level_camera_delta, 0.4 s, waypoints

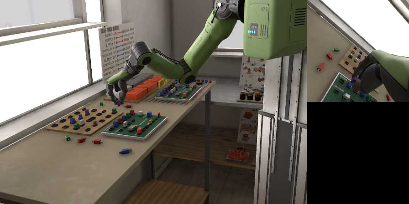R -152 400 1308, -1 99 11, -92 -5 39, 4, tips 15 36 124, 24 54 126, 6 56 125, -10 43 56. Base. Camera 545, -1 30 95, 100 4 0

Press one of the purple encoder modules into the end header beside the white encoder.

R500556501500500500496t502516494i498491496m499492496r500500500 B500500500
